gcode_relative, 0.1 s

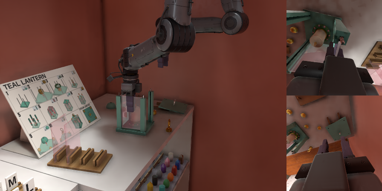R 280 -290 245, 0 0 -100, -16 -99 0, 40. L 295 65 113, -1 0 -100, -11 99 0, 8. Base. Camera -208 1074 522, 39 -87 -30, -91 -40 0

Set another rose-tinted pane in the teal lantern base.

T2 G91 G1 X0.0 Y0.0 Z0.0 A0.0 B0.0 C0.0 S0.0
